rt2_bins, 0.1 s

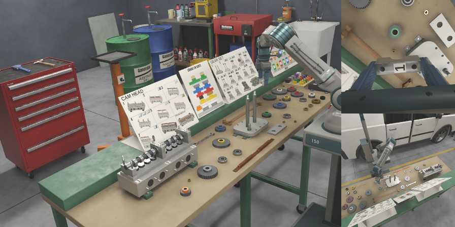R -109 -504 235, 0 0 -100, 62 79 0, 75. Base. Camera 1607 491 906, -63 -66 -40, -69 72 -9

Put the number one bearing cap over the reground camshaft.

0 139 127 132 128 128 132 104 128 128 128
